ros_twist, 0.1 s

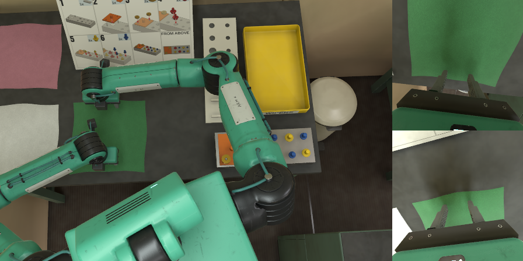R 569 44 883, 1 0 -100, -35 -94 -1, 50. L 385 113 884, 0 0 -100, -37 -93 0, 51. Base. Camera 42 -64 2221, 24 -10 -97, -37 -93 0

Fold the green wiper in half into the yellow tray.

right_twist: {linear: {x: -0.001, y: 0.000, z: -0.051}, angular: {x: 0.00, y: 0.00, z: 0.00}}
right_gripper: {position: 0.050}
left_twist: {linear: {x: 0.004, y: 0.003, z: -0.045}, angular: {x: 0.00, y: 0.00, z: 0.00}}
left_gripper: {position: 0.051}
cmd_vel: {linear: {x: 0.000, y: 0.000}, angular: {z: 0.00}}
